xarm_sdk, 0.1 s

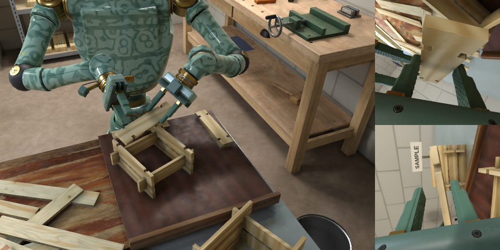R 571 30 258, 88 38 -30, -17 -34 -93, 36. L 543 118 242, 38 -69 -62, 64 68 -37, 45. Base. Camera 1394 134 856, -79 7 -61, 9 100 0
right.set_servo_cartesian([570.7, 30.1, 257.6, -107.8, -13.3, -62.6])
right.set_gripper_position(275)
left.set_servo_cartesian([543.1, 118.4, 241.5, -149.5, 44.0, 159.0])
left.set_gripper_position(347)
base.move(0.0, 0.0, 0.0)

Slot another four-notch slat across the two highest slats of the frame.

right.set_servo_cartesian([570.0, 30.5, 257.9, -107.8, -13.3, -62.6])
left.set_servo_cartesian([542.4, 118.7, 242.3, -149.4, 44.1, 159.0])
left.set_gripper_position(270)
base.move(-3.9, -0.8, 6.6)
